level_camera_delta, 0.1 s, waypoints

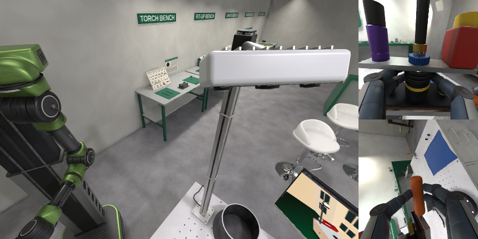R -648 716 -67, 23 48 -85, -14 88 45, 17, tips 0 -18 145, 12 15 145, -12 16 145. L -513 669 -41, 27 9 -96, -96 0 -27, 39, tips 0 28 144, 12 -29 146, -12 -28 147. Base. Camera 1866, 1 59 81, 100 -1 0

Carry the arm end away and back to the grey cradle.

R501529503499500499486t500528488i500475487m500475487 L500526504498500500485t500469487i500527491m500527491 B500500500
